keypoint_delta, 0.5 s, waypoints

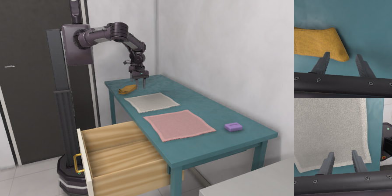R -56 456 1461, 0 100 0, -95 0 -32, 40. L -131 496 1819, -7 99 -13, 41 15 90, 60. Base. Camera 1383, -1 35 94, 100 3 0

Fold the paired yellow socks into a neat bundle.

R500500500500500501500500501 L480552488483494464520506534 B500500500
